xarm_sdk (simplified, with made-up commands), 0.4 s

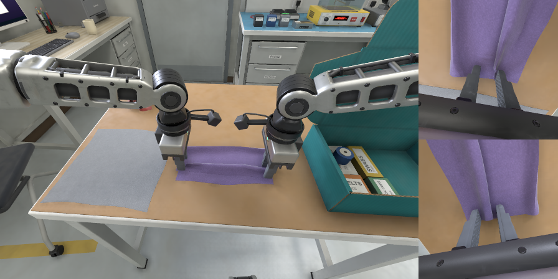R 377 -166 15, -1 0 -100, 99 -12 -1, 26. L 411 53 15, 1 0 -100, -99 12 -1, 26. Base. Head -3 46. Camera 120 -4 392, 70 -3 -72, -5 -100 0
right.set_servo_cartesian([376.6, -166.3, 14.6, -179.6, 0.1, 83.0])
right.set_gripper_position(203)
left.set_servo_cartesian([411.4, 53.4, 14.9, -179.5, -0.2, -96.7])
left.set_gripper_position(199)
base.move(0.0, 0.0, 0.0)
head.move(-2.9, 45.9)

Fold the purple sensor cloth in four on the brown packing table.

right.set_servo_cartesian([376.9, -166.4, 11.6, -179.5, 0.0, 83.0])
left.set_servo_cartesian([410.8, 53.4, 10.9, -179.7, -0.1, -96.6])
left.set_gripper_position(200)
base.move(-0.1, 0.0, 0.0)
